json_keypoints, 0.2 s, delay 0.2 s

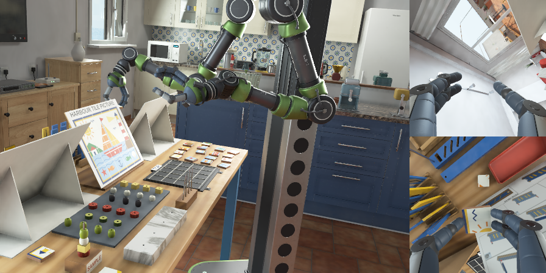R 597 -380 223, 1 -1 -100, -84 -55 0, 45, tips 0 -32 145, 12 30 147, -12 30 147. L 463 273 430, 97 4 22, 12 76 -64, 54, tips 0 36 146, 12 -35 146, -12 -35 146. Base. Camera 578 1463 588, -22 -94 -26, -98 20 9
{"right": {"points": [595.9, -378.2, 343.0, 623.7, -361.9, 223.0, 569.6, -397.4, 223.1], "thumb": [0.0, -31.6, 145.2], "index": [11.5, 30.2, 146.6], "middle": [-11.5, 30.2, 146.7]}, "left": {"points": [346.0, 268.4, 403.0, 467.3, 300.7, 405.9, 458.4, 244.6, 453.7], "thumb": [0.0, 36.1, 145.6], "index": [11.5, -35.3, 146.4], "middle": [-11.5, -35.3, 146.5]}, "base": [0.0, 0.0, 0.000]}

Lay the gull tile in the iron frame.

{"right": {"points": [508.9, -322.5, 392.6, 552.4, -299.9, 280.3, 542.6, -348.7, 277.7], "thumb": [0.0, -28.0, 144.7], "index": [11.5, 28.0, 145.6], "middle": [-11.5, 28.0, 145.6]}, "left": {"points": [346.8, 268.1, 402.8, 468.2, 300.7, 405.3, 459.2, 244.1, 453.6], "thumb": [0.0, 36.6, 145.8], "index": [11.5, -35.6, 146.5], "middle": [-11.5, -35.6, 146.5]}, "base": [-0.1, 0.1, 0.000]}
